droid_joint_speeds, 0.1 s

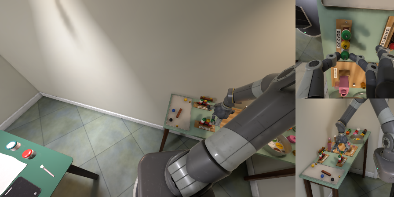R joints 68 40 23 110 -37 40 -15, 395 -382 107, 0 0 -100, 92 -38 0, 22, tips 0 -23 175, 30 97 176, 0 22 177, -30 95 176. Torso joints 891. Base. Camera 16 149 894, 62 -6 -78, -10 -100 0

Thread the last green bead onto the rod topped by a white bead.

[-0.01, 0.07, -0.01, -0.01, -0.05, -0.05, 0.07, 0.95, 0.000, -0.050, 0.010, 0.000, 0.000, 0.000, 0.000, 0.060, 0.020, 0.000, 0.000, 0.000, 0.000, 0.000, 0.000, 0.00]
